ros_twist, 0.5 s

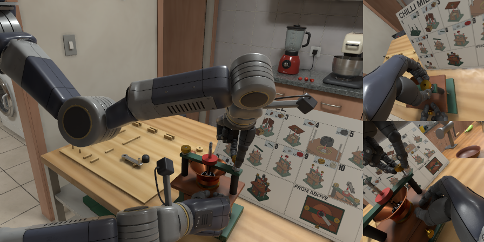R 512 -36 988, 44 80 -41, 88 -48 1, 0, tips 19 34 124, 17 55 124, 6 44 73, -10 40 64, -21 40 58. L 571 -31 1079, 0 1 -100, -42 -91 -1, 17, tips 15 -30 124, 23 -62 125, 6 -62 125, -10 -43 56, -22 -42 51. Base. Camera 269 -473 1392, 31 86 -40, 94 -33 3

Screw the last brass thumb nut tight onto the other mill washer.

right_twist: {linear: {x: 0.000, y: 0.000, z: 0.000}, angular: {x: 0.00, y: 0.00, z: 0.00}}
right_gripper: {position: 0.003}
right_thumb: {thumb_x: 0.000, thumb_y: 0.000, thumb_z: 0.000}
right_index: {index_x: 0.000, index_y: 0.000, index_z: 0.000}
right_middle: {middle_x: 0.000, middle_y: 0.000, middle_z: 0.000}
right_ring: {ring_x: 0.000, ring_y: 0.000, ring_z: 0.000}
right_little: {little_x: 0.000, little_y: 0.000, little_z: 0.000}
left_twist: {linear: {x: -0.001, y: 0.000, z: -0.011}, angular: {x: 0.00, y: 0.00, z: 0.00}}
left_gripper: {position: 0.002}
left_thumb: {thumb_x: 0.000, thumb_y: 0.000, thumb_z: 0.000}
left_index: {index_x: 0.000, index_y: 0.000, index_z: 0.000}
left_middle: {middle_x: 0.000, middle_y: 0.000, middle_z: 0.000}
left_ring: {ring_x: 0.000, ring_y: 0.000, ring_z: 0.000}
left_little: {little_x: 0.000, little_y: 0.000, little_z: 0.000}
cmd_vel: {linear: {x: 0.000, y: 0.000}, angular: {z: 0.000}}
